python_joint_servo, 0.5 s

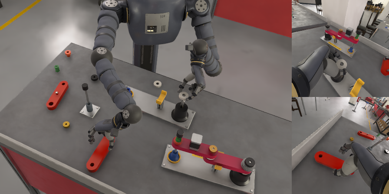R joints 89 17 -94 37 58 -107 146, 692 -342 65, 25 -18 -95, -57 -82 0, 67, tips 15 6 124, 23 87 125, 7 88 125, -10 40 66, -21 39 60. L joints 42 13 -29 122 18 -97 83, 558 38 161, 30 -64 -71, -91 -42 0, 24, tips 16 -18 124, 15 -70 126, 6 -44 66, -10 -42 59, -22 -40 53. Torso joints 593. Base. Camera 1294 -315 1077, -62 15 -77, 18 98 5
right.servo_j([1.549, 0.291, -1.643, 0.642, 1.007, -1.873, 2.552])
right.gripper.move(0.067)
right.move_thumb(0.015, 0.006, 0.124)
right.move_index(0.023, 0.087, 0.125)
right.move_middle(0.007, 0.088, 0.125)
right.move_ring(-0.010, 0.040, 0.066)
right.move_little(-0.021, 0.039, 0.060)
left.servo_j([0.732, 0.225, -0.499, 2.131, 0.316, -1.693, 1.451])
left.gripper.move(0.024)
left.move_thumb(0.016, -0.018, 0.124)
left.move_index(0.015, -0.070, 0.126)
left.move_middle(0.006, -0.044, 0.066)
left.move_ring(-0.010, -0.042, 0.059)
left.move_little(-0.022, -0.040, 0.053)
torso.move(0.593)
base.move(0.000, 0.000, 0.000)

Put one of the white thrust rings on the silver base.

left.servo_j([0.709, 0.235, -0.498, 2.127, 0.312, -1.664, 1.444])
left.gripper.move(0.009)
left.move_thumb(0.016, -0.023, 0.124)
left.move_index(0.015, -0.063, 0.124)
left.move_middle(0.006, -0.044, 0.067)
